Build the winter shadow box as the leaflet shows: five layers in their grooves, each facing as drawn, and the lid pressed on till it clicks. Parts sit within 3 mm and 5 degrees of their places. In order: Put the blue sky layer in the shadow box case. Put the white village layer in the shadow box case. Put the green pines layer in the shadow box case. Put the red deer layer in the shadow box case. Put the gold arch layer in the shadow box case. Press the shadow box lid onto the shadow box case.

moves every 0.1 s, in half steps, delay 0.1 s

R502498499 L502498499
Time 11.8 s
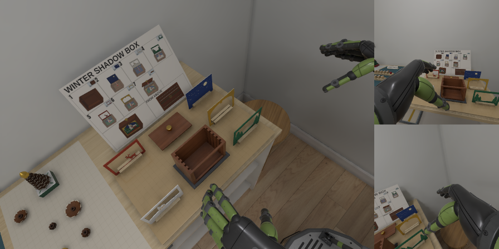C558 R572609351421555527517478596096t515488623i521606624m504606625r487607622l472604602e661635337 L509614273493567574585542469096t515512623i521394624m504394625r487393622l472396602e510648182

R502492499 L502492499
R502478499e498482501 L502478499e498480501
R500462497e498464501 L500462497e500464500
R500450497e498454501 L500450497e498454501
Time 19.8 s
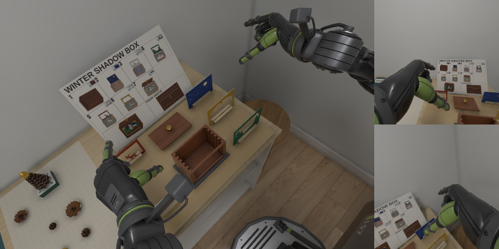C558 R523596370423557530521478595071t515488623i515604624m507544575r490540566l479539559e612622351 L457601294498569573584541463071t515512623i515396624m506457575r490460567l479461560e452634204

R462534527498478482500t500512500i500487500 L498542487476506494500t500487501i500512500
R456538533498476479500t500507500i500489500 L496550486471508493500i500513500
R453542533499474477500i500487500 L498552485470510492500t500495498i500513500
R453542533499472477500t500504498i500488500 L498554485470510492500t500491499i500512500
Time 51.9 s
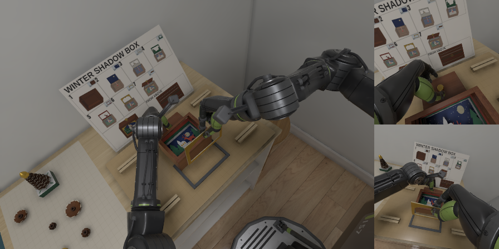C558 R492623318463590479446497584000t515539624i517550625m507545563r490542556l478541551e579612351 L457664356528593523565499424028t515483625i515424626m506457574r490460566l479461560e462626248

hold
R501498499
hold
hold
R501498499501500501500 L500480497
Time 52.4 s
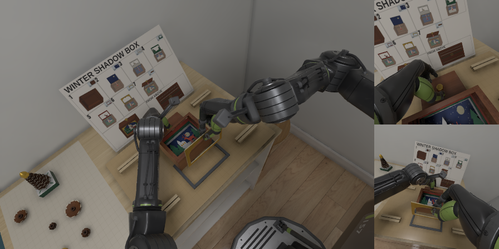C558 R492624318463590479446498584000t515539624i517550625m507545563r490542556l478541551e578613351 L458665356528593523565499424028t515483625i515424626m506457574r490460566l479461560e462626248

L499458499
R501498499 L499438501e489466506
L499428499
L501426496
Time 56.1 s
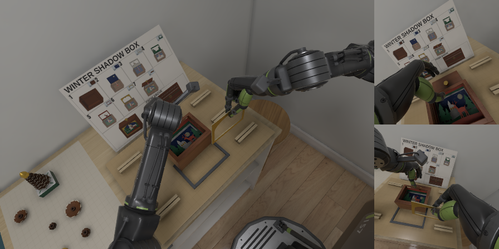C558 R512624336463590479446498584000t516539624i517551625m507545562r490543556l478542551e605612354 L465643346509598516566506425050t515484625i523421625m506419626r490460566l479461560e456616246

R571498562 L511514485495500509500t500501500i500501500m500501500
R565498556 L507518490497500506500t501495499i500503499m500503499r500500499l500500499
R550498543 L501512493t500499500i500501500r500500501l500501500
R534498528 Lt500494499i500505500m500505499r500500499l500500499
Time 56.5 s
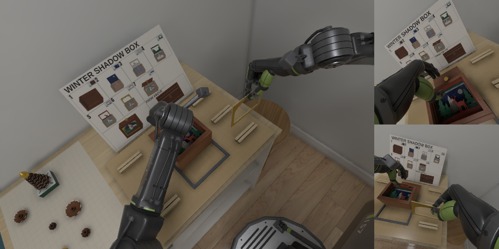C558 R527624350463590479446498584000t516539624i517551625m507545562r490543556l478542551e628609351 L466647344502599513566508425037t515479624i523428625m506426625r490460565l479461559e457617246

R516498512 L498498496t500498500i500502500m500504500r500500501l501500500
Lt500496499m500501500r501500500
Lt500499500m500501501r500500501
Lt500497500i500502500m500501500r500500499
Lt500494499i500504499m500503499r500500498l500500498
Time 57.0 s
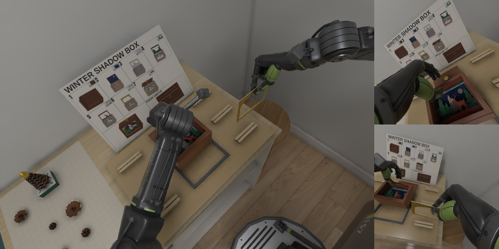C558 R530624352463590479446498584000t516539624i517551625m507545562r490543556l478542551e634607348 L466647343502599513566508425030t515475624i523431625m506430625r490460566l479461559e457618246

Lt500501500i501500500m501500500r500500501l499500500
Li500498501m500499501r500500501l500500501
Lm500499501
Li500499500
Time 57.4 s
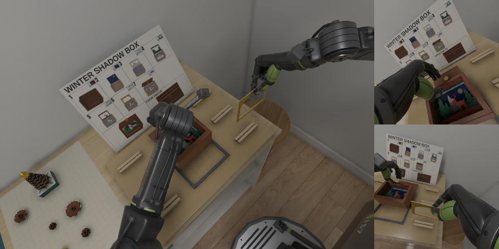C558 R530624352463590479446498584000t516539624i517551625m507545562r490543556l478542551e634607348 L466647343502599513566508425028t515474624i524431625m506431625r490460566l478461559e457618246

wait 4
L498498496
hold
hold
hold
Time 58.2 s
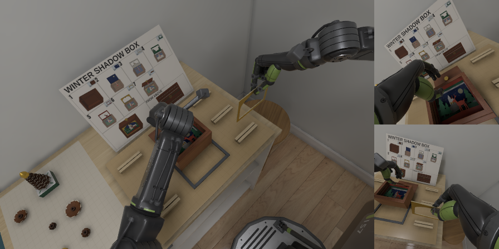C558 R530624352463590479446498584000t516539624i517551625m507545562r490543556l478542551e634607348 L466647343502599513566508425030t515475624i524431625m506431625r490460566l479461560e457618246

L500502497t500499500m500501500
L501506499t500494499i499503500m500503499r500500499l500500499
L501508499t500499500i500501500m500501500r499500500l500500499
L501508499t500496499i500502499m500503499r500500499
L501510499t500501500i501500500m500500501r500500501l500500501
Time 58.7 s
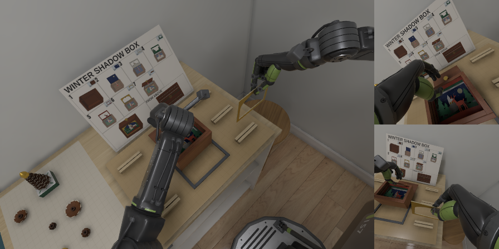C558 R530624352463590479446498584000t516539624i517551625m507545562r490543556l478542551e634607348 L466648343502599513566508425025t515472624i523432625m506433625r490460566l479461559e457618246

L501510499t500497500i500502500m500502500r500500499l501500500
L501510499t501493499i499504500m500503499r500500497l501500497
L501510499t500500501i500502500m500501500r500500501l501500500
L501510499t500501500m500502500r500500501l500500501
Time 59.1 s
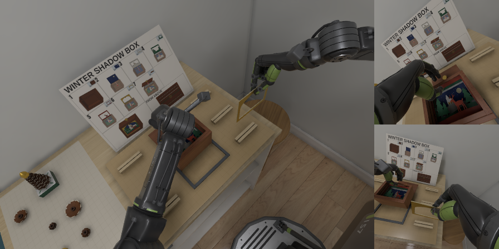C558 R530624352463590479446498584000t516539624i517551625m507545562r490543556l478542551e634607348 L466651344502599513566508425020t515469623i524434625m506435625r490460565l479461558e457620246

L499508499t499504501m500499501r500500502
L499506499e500496503
Lm500499500
L500498497
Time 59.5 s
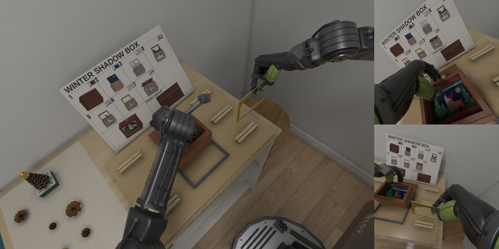C558 R530624352463590479446498584000t516539624i517551625m507545562r490543556l478542551e634607348 L467653344502599513566508425021t515471624i524435625m506435625r490460566l479461559e458620246

hold
hold
L500498497499500499500t500495500i500504500m500505500
hold
L500496497t500495500i500504500m500505500
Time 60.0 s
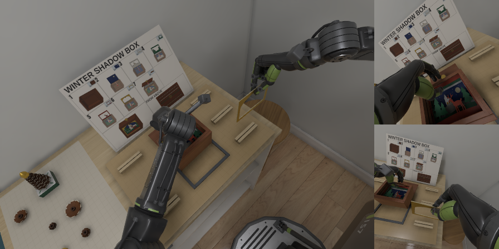C558 R530624352463590479446498584000t516539624i517551625m507545562r490543556l478542551e634607348 L467653344502599512566508425020t515471624i524436625m506436625r490460566l479461559e458620246

Lt500496500i500504500m500505500
Lt500496500i500504500m500505500
Lt500496500i500504500m500505500
Lt500496500i500504500m500500499
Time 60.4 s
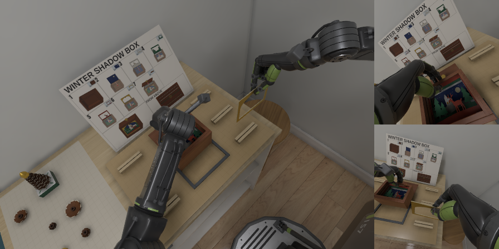C558 R530624352463590479446498584000t516539624i517551625m507545562r490543556l478542551e634607348 L467653344503599512566507425008t515465624i524441625m506442626r490460566l479461559e458620246

Lt500501500i500505500m500499499
Lt501489496i498505498m500507497r500500499l500500499
Lt503476490i497510495m499513495r500500497l500500498
Lt504467484i496514493m499516492l501500497
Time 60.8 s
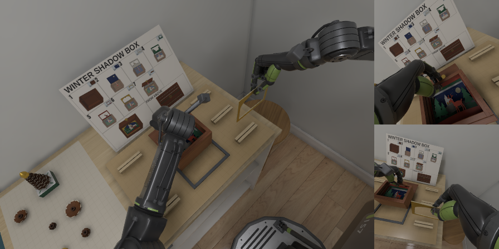C558 R530624352463590479446498584000t516539624i517551625m507545562r490543556l478542551e634607348 L467653344503599512566507425005t515463624i524444626m506443625r490460566l479461559e458620246

Lr500500497
Li498514494m497516492r500500497l501499497
L503494494503500503500r500500497
L505490491506500505500r500500497l500500498
